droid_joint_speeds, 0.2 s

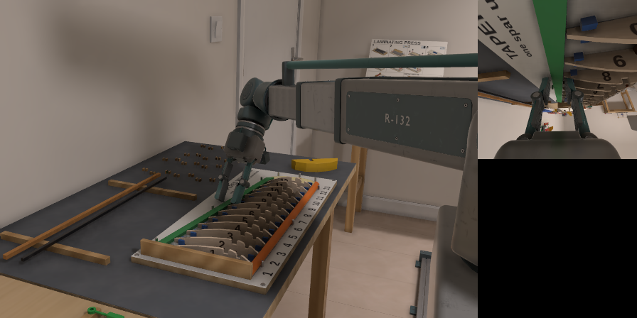R joints 45 83 111 111 27 -104 55, 545 -357 31, 8 55 -83, -99 14 0, 27. Torso joints 659. Camera 171 502 397, 36 -89 -29, -92 -39 2

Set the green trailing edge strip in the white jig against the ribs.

[0.01, 0.12, -0.004, -0.004, 0.01, -0.11, 0.05, 0.72, 0.000]
